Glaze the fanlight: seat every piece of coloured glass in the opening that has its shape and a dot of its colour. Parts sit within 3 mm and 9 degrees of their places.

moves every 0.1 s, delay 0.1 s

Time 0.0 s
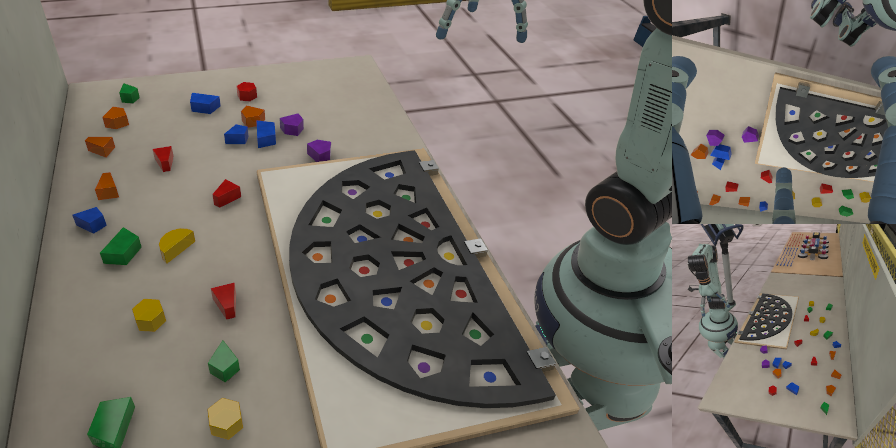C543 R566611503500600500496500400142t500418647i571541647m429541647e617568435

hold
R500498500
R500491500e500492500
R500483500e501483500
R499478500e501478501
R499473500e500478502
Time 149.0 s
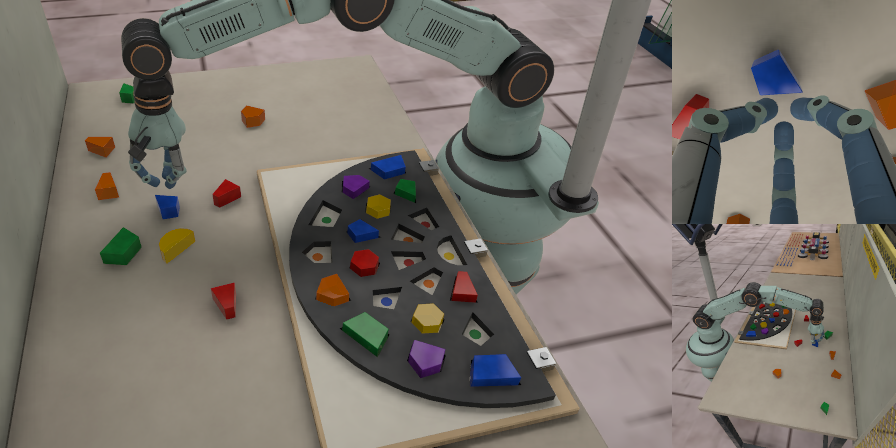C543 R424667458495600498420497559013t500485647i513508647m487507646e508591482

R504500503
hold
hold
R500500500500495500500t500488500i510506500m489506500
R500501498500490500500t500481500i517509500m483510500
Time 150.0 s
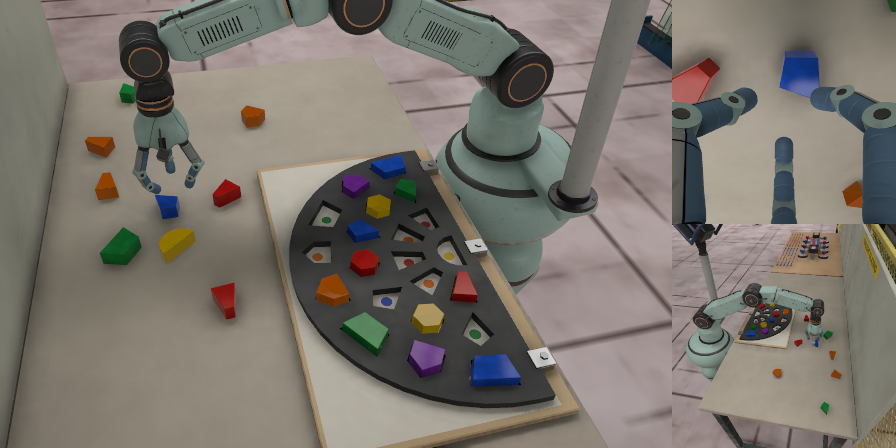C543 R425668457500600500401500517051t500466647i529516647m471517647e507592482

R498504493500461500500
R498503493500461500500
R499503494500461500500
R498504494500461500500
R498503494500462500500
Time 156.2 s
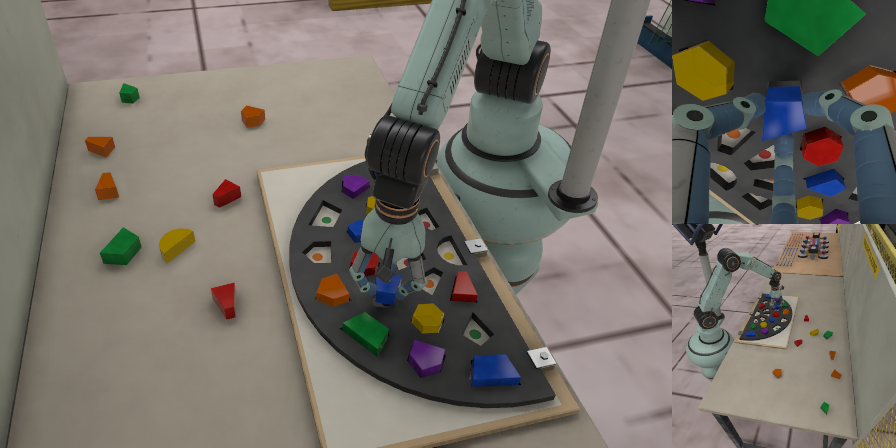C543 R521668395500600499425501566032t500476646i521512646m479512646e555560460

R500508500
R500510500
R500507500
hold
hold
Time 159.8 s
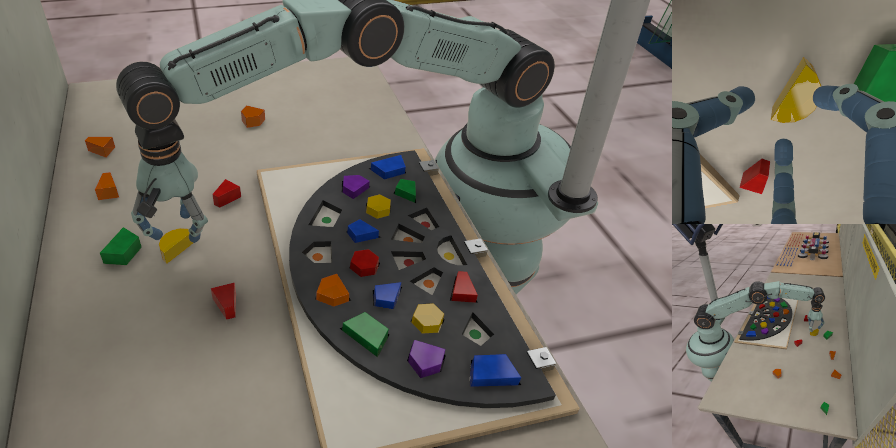C543 R433669427501600500419501558055t500464647i531518647m469518646e511598466

R492506502
hold
hold
hold
R500505499t500505500i495498500m504498500
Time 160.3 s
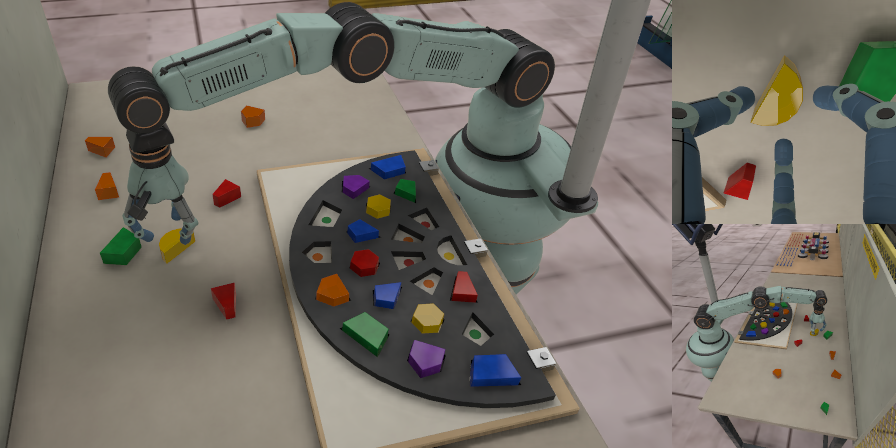C543 R430671428500600500418500558055t500464647i531518647m469518646e507605466

R500510498500500501500
R500510499t500505500
R500507500t500505500i496497500m504498500
R500505500t500505500i496497500
Rt500505500i496497500m504498500
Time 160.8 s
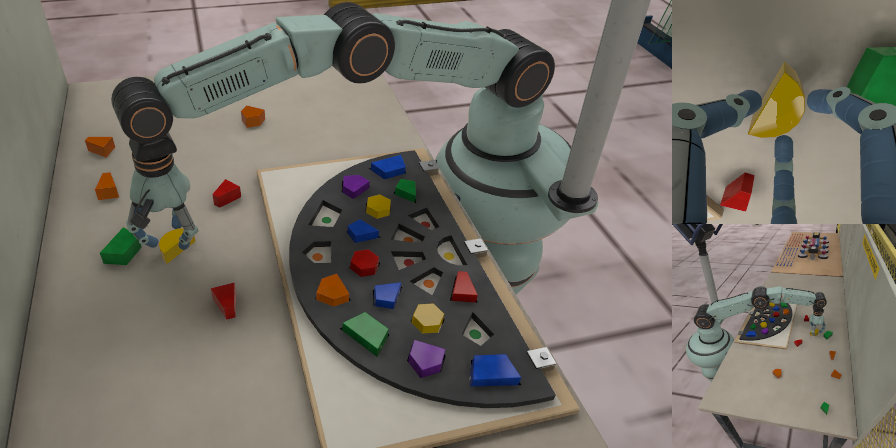C543 R430675427499600500418499558043t500471647i526515647m474515646e508605466

Rt500505500i496498500m504498500
Rt500499500i499500500
Rt500502499i497498499m501499499
Rt500505498i493495497m505497498
R500498500t500509496i489493495m509495496
R500494500t500510497i489493495m510494496
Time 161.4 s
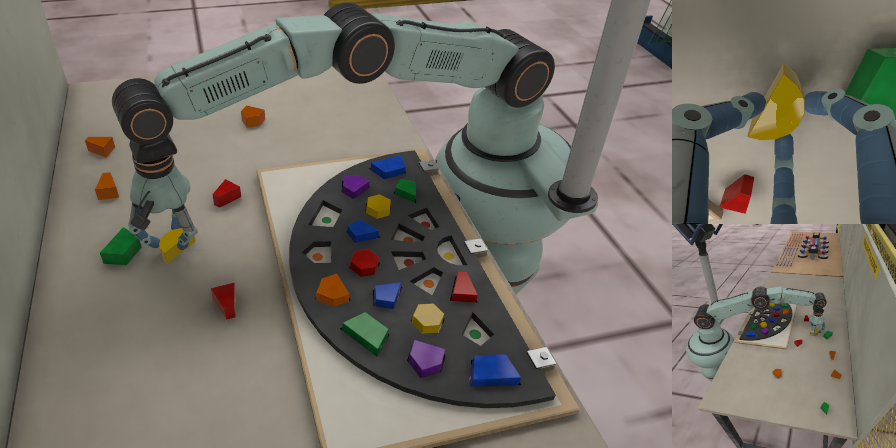C543 R430675427499600500418499558036t500474646i523513647m477514646e508605466

R500489500t500509497
R500485500
R500482500
R500483500
R500490500
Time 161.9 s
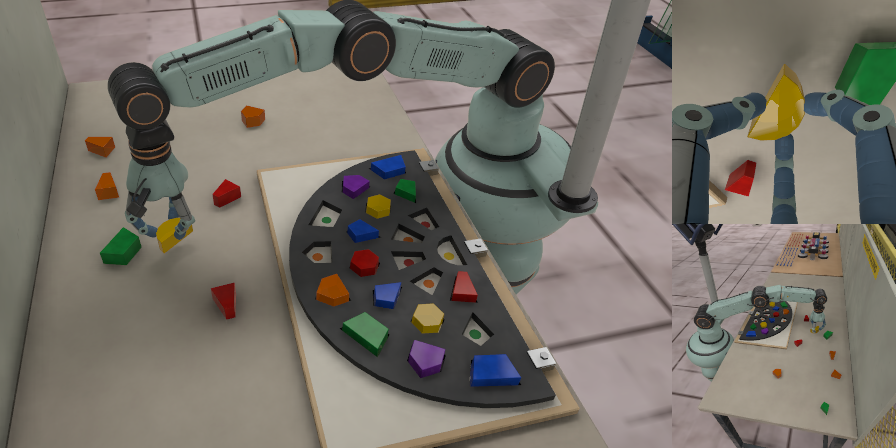C543 R430668427499600500418499558035t500475646i522513646m477513646e508604466

hold
hold
R507497500500499500500
R516494499500497500500
R529492498500494500500
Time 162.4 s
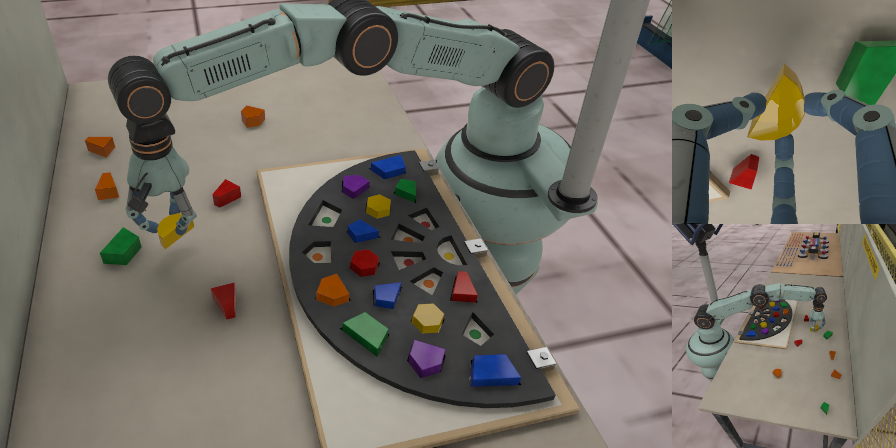C543 R432666427499600500418499557035t500475646i522513646m477513646e509602466

R541493497500492499500
R552492497500490499500
R559493497500488500500i491492496
R562494497500487500500
R562495496500487499500
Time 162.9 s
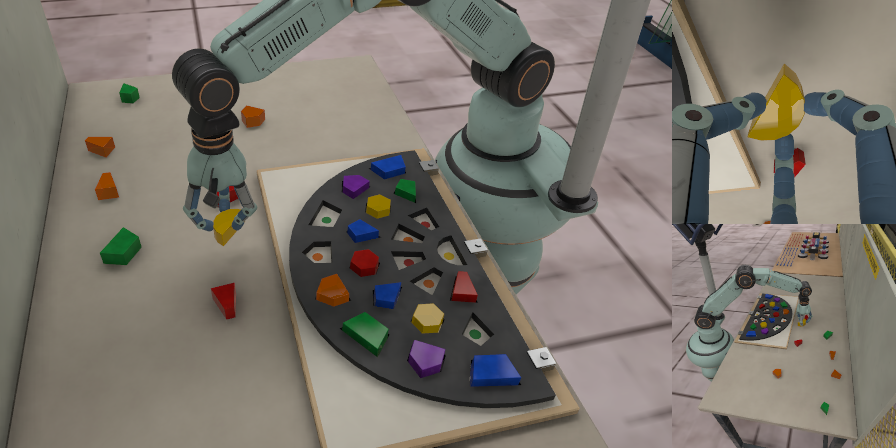C543 R458662426498600499409499541035t500475646i522513646m477513646e525575470

R562496496501488498500
R562497497501488498500
R562498497500488499500
R562498496500487499500
R561499496500487498500m508493497
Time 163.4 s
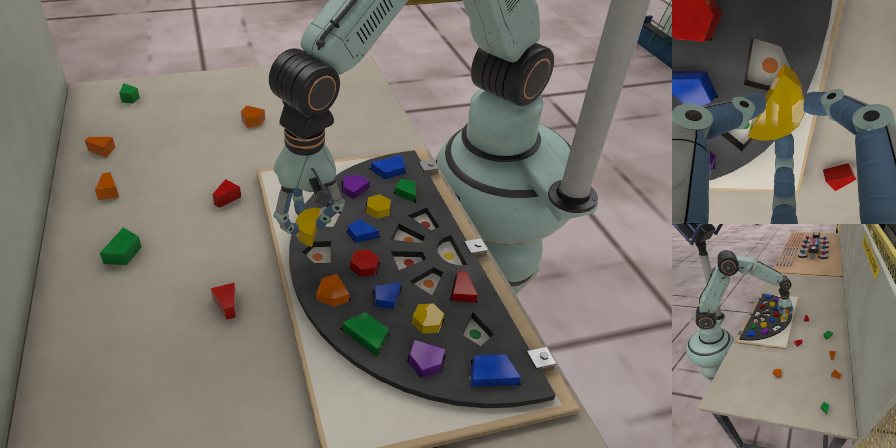C543 R492661424499600499402499518035t500475646i522513646m478513646e546557475

R562500496500488498500
R561500496501488499500
R562500496501487499500
R562501496500487499500
R560503497500488498500
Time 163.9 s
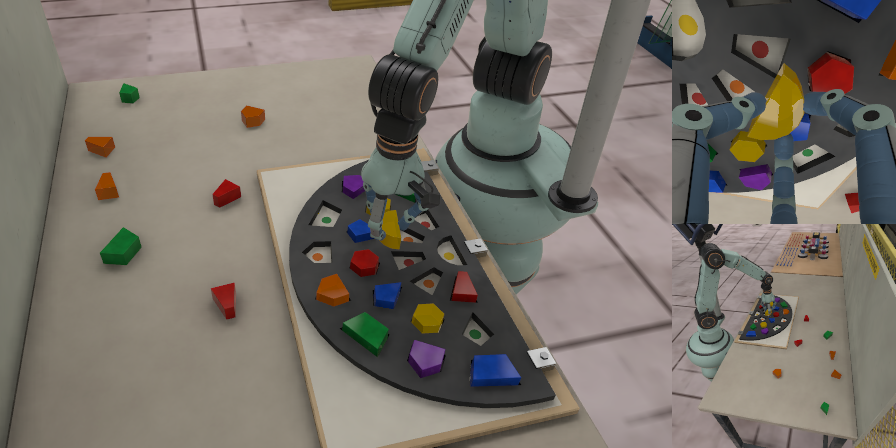C543 R526661422499600500400499493035t500475646i522512646m477513646e562548481

R553504497500490498500
R542504497500492499500
R529504497500494499500
R517505498500496499500
R507507499
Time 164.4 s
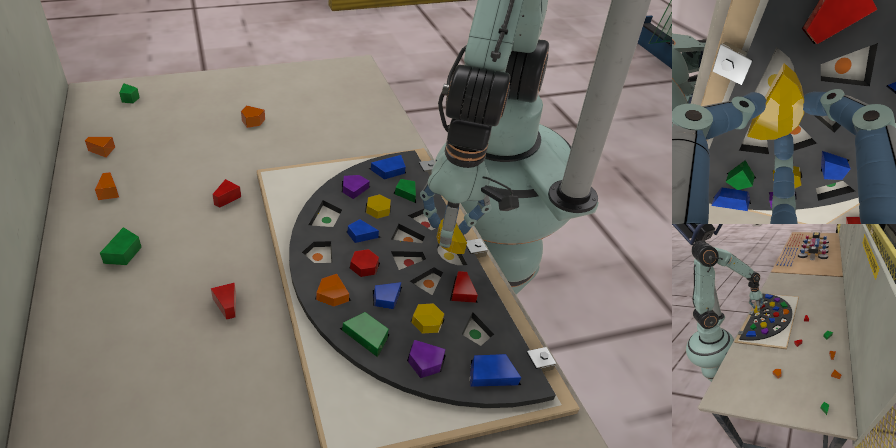C543 R549663421500600500403500477035t500475646i522512646m477513646e570546484

R502508500500500499500
R500506500
hold
hold
hold
R499503501501500500500
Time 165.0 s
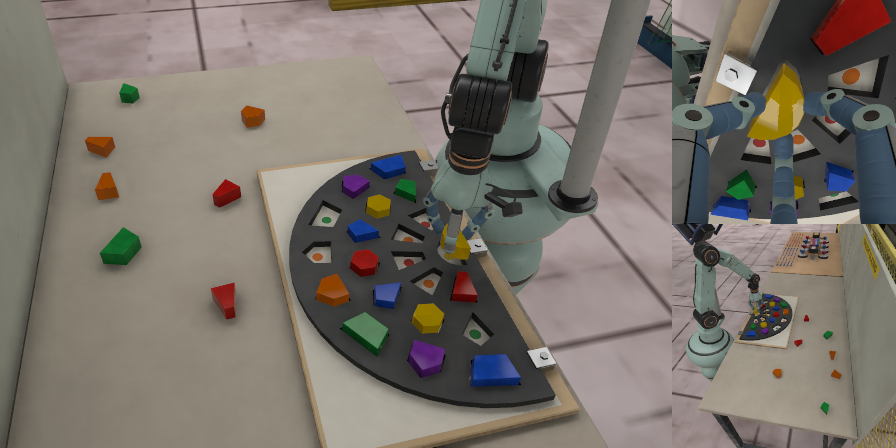C543 R550666421501600500403501477035t500475646i522512646m477513646e570546482

R499505501
R500506500501501500500
R500505500
R500505500
R500505501
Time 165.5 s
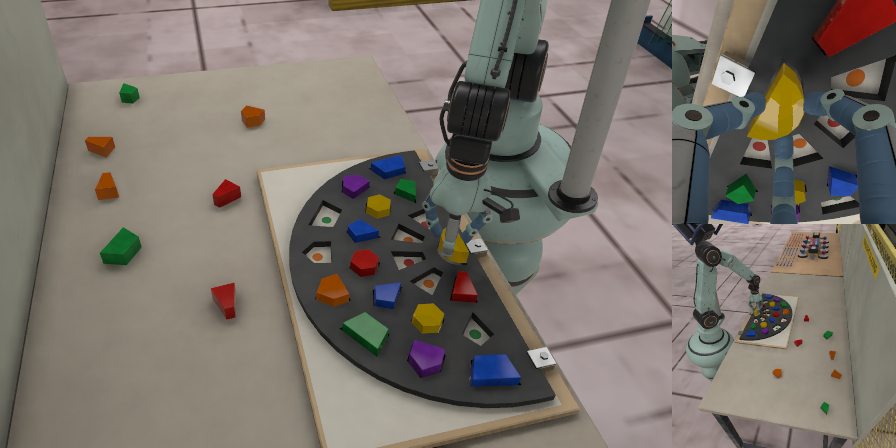C543 R550669421501600501403501478035t500475646i522512646m477513646e569547480

R500507501
R500509500
R500506499i492492496m508493496
R500502500
hold
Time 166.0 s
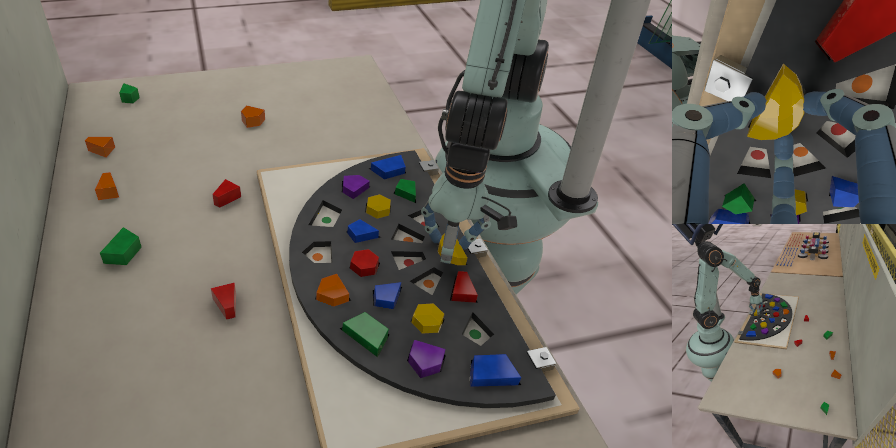C543 R550672421501600501403501478035t500475647i522512646m477513646e568548478

hold
Rt500507497i494495497m506495497
Rt500502499i498498499m502498499
Rt500499500i501501500m499501500
Rt500497500i503502500m497502500
Rt500495500i504502500m496502500
Rt500489500i509505500m491505500
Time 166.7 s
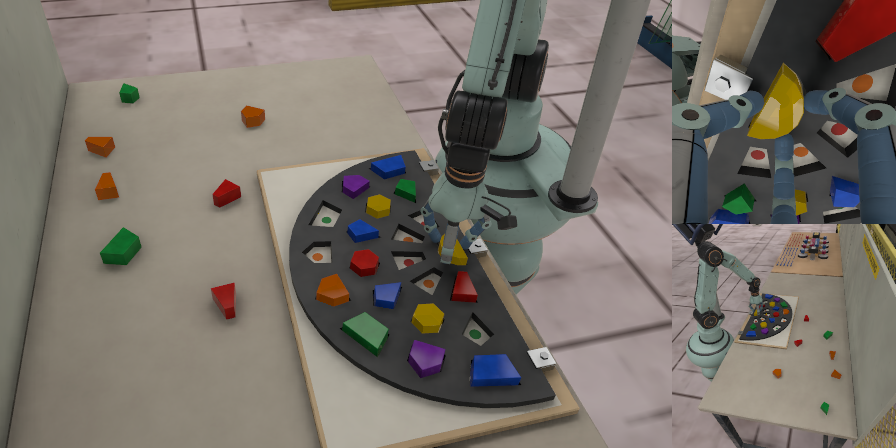C543 R550672421501600501403501478040t500472647i524513646m476514646e568548478

Rt500491500i507505500m493504501
Rt500495500
hold
hold
R500499500
R500493500
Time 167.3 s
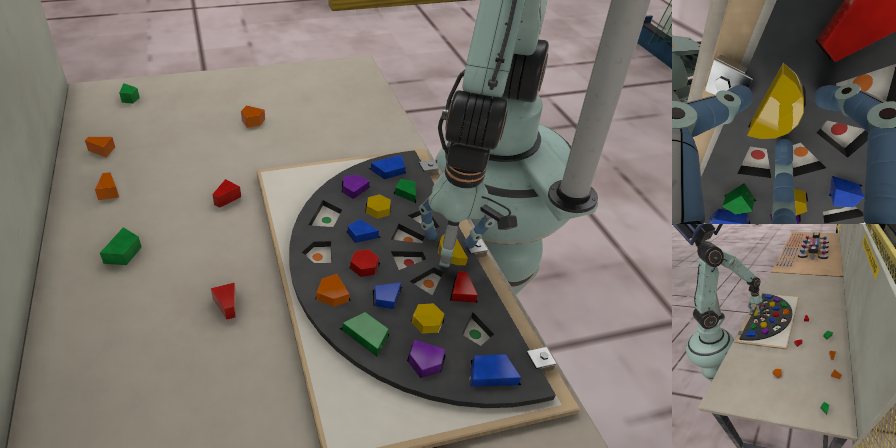C543 R550672421501600501403501478058t500463647i532519646m468518647e568548478

R499488501
R495488505500501500500
R490491511500502500500
R482494521500504500500
R474494530500505500500
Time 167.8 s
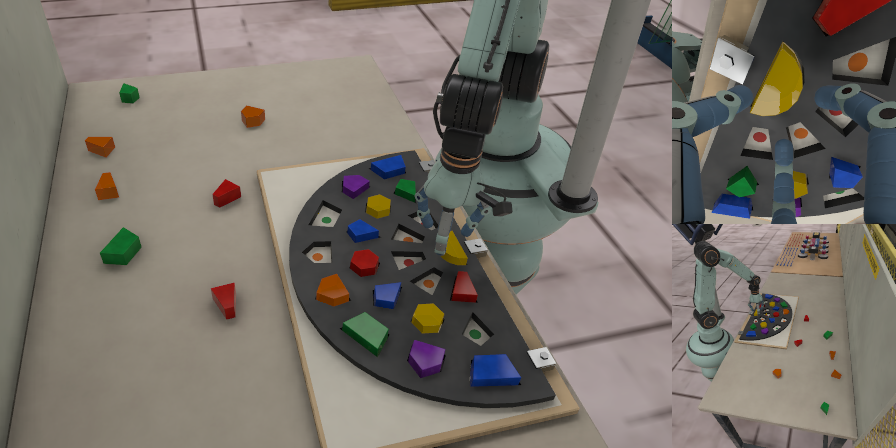C543 R547667425501600501402501480058t500463647i532519646m468518647e569546482

R466494538500507500500
R462495543500508501500
R461496545501508501500
R460496545501509501500
R460497545501509501500
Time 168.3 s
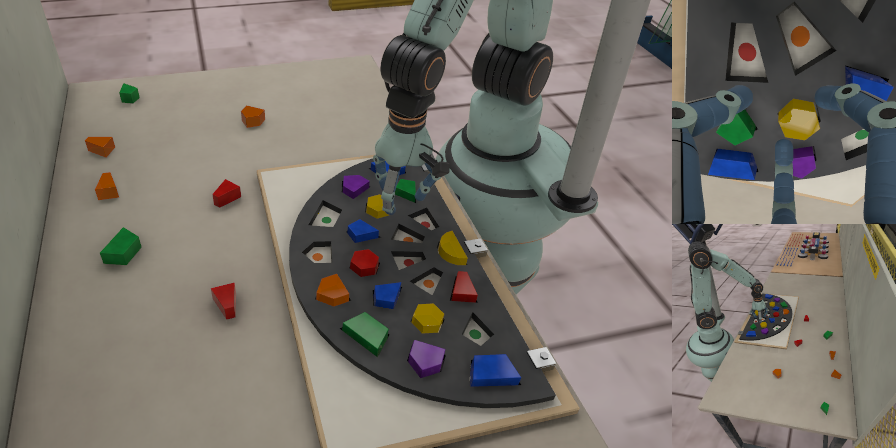C543 R527664447501600500400501493058t500463647i532519646m468518647e569544493

R460498546501508501500
R460498546501508501500
R459499546501509501500
R460500546501509501500
R460500546501508501500
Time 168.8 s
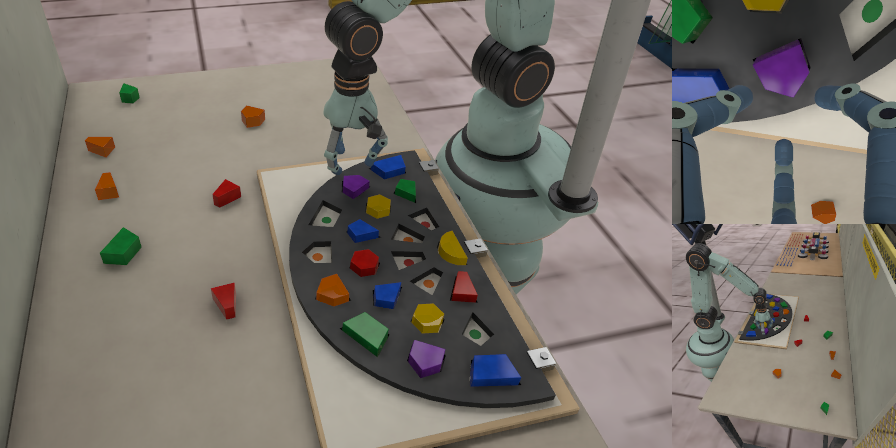C543 R506663471501600500400501510058t500463647i532519646m468518647e566544498

R460501545501508501500
R459502546501509500500
R459503546501509500500
R460504545501508501500
R460505546501508501500
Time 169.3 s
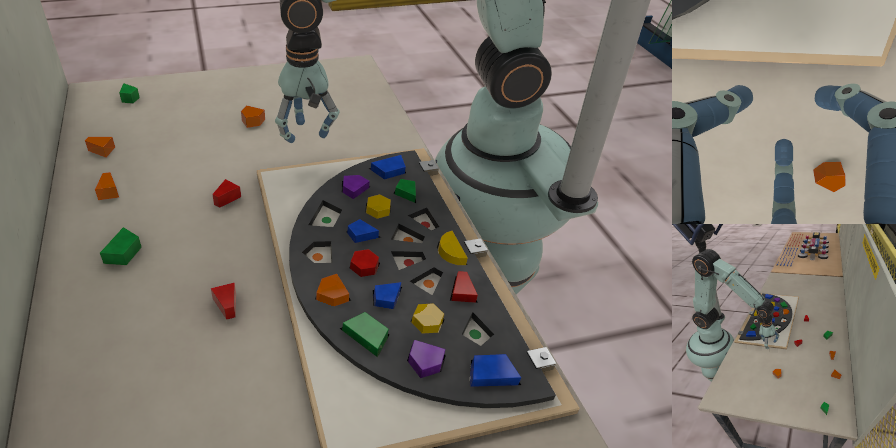C543 R484664496501600499403501526058t500463647i532519646m468518647e553548501

R460506546501508501500
R459507546501509501500
R460508545501508501500
R465510539501507501500
R472510531501506501500
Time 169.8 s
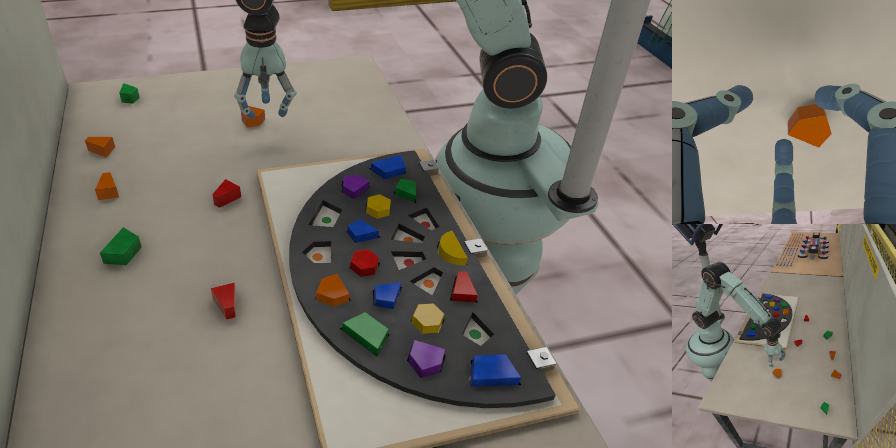C543 R462667520501600500408501540058t500463647i532519646m468518647e536557509

R481510521500504501500
R489509512500502500500
R495505506
hold
hold
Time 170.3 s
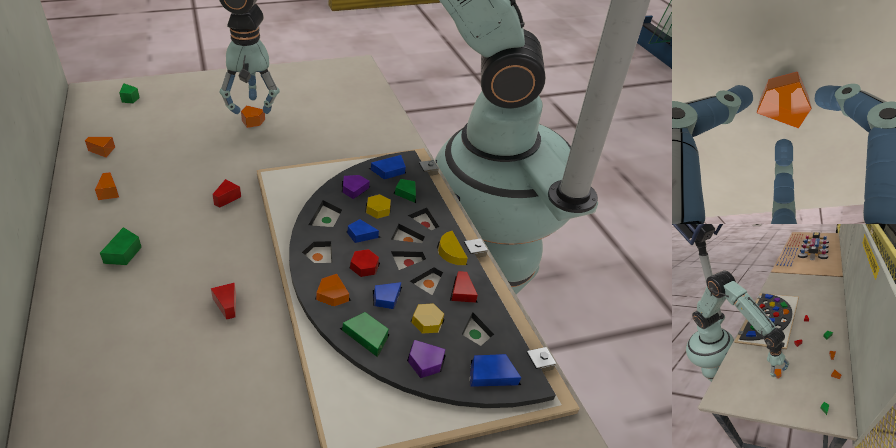C543 R455671529501600500411501545058t500463647i532519646m468518647e527564514

hold
R500506499501501501500t500505500i496498500m505497500
R500512498
R500512498t500505500i496498500
R500509500t500505500i496498500m505497500
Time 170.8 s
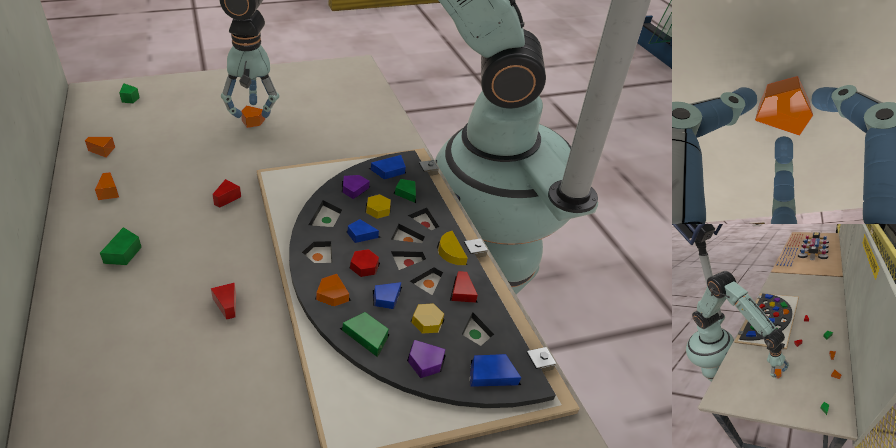C543 R455674528500600501411499545050t500467647i529517646m472516647e526564514

R500505500t500505500i496498500m505497500
R500502500t500505500i497498500
Rt500505500i497498500m505497500
Rt500502499i498499500m503499499
Rt500505498i494496498m507496497
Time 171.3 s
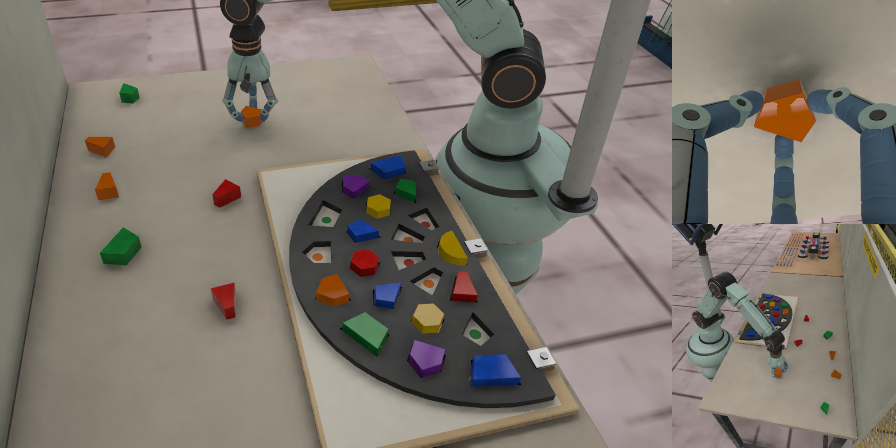C543 R455676528500600501411499545040t500473647i526515647m477514647e525565514

R500500500t500508497i489494496m510494495
R500498500t500509497i488493495m511493495
R500494500i489494496
R500489500m510494496
R500484500
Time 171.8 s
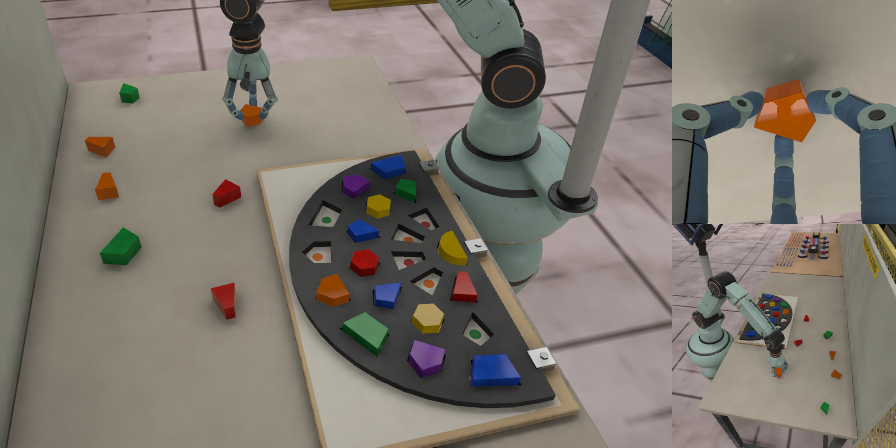C543 R455674528499600501411499545038t500473646i525515646m478513646e526565514

R500482500
R500484500
R500490500
hold
hold
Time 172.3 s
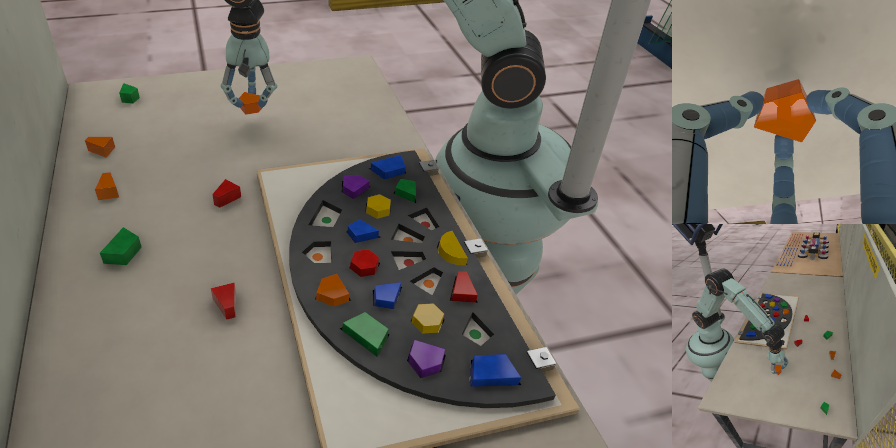C543 R455667528499600501411499545038t500473646i525515646m478513646e529562513

R502497494500503500500
R505494485500505500500
R510493473500508500500
R514493463500511500500
R517494453499514500500
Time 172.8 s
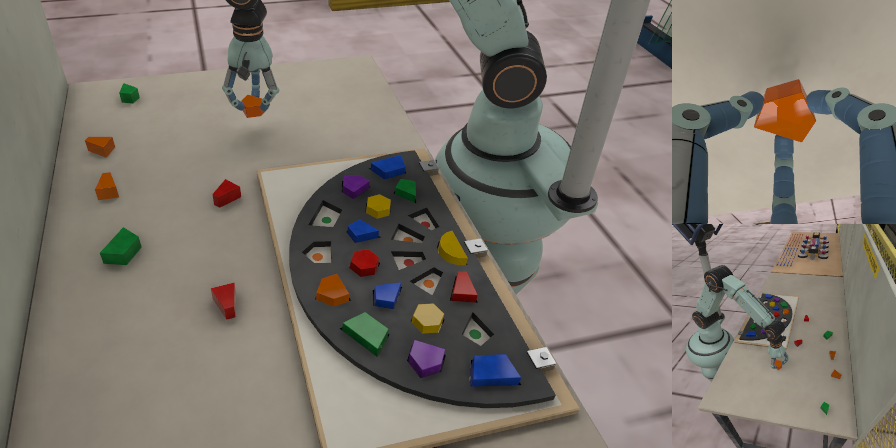C543 R458665519499600501416499554038t500473646i525515646m478513646e532560510

R519494447499517500500
R520494444499518500500
R520495444499517499500
R520496444499517499500
R520497444499517500500
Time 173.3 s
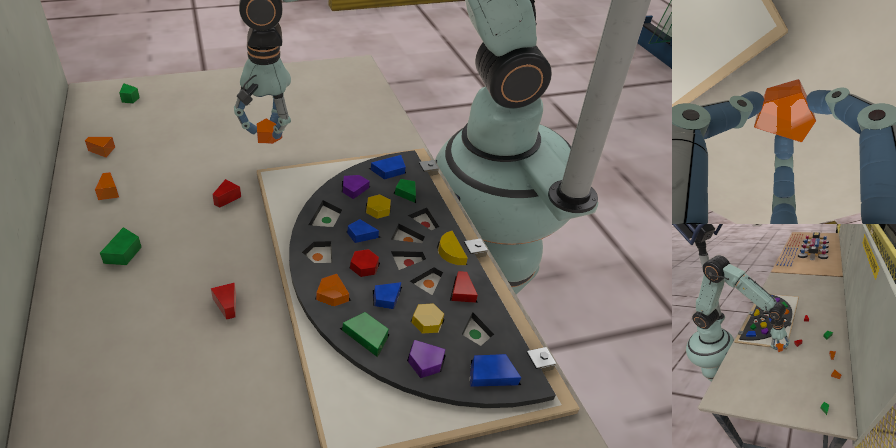C543 R469662490500600500437500577038t500473646i525515646m478513646e541554500

R520497444499518500500
R520498444499518499500
R520499444499517499500
R519500445499517500500
R520500444499517500500
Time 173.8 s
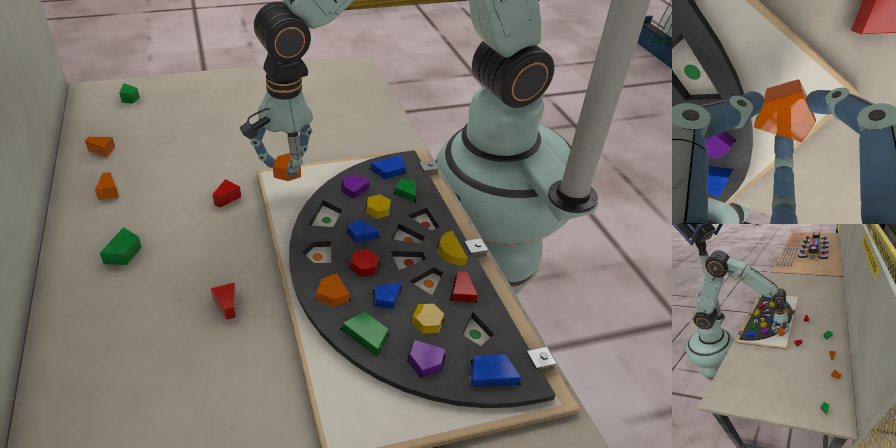C543 R480661460500600500465500594038t500473646i525515646m478513646e546552490

R520501444499517500500
R520502445499518499500
R519503446499517499500
R517504453499515500500
R514504461499512500500
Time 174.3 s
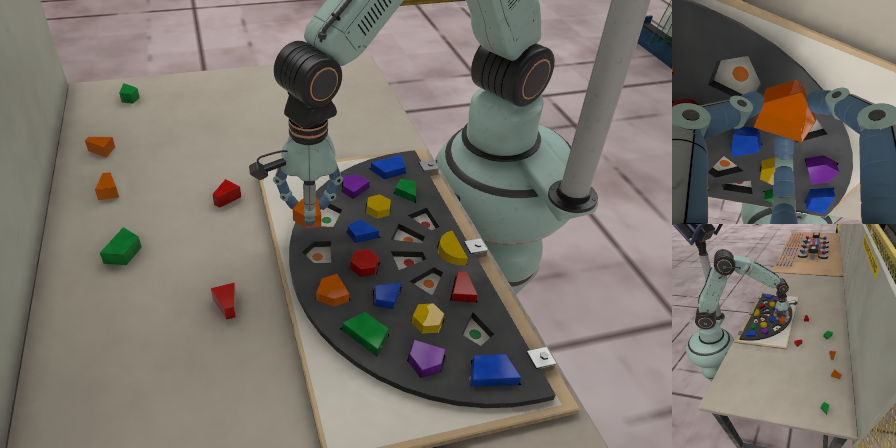C543 R491662429500600500497500600038t500473646i525515646m478513646e547555479

R509504474499508500500
R505505485499505500500
R502507494
R501508498
R500505500i489494496m510495497
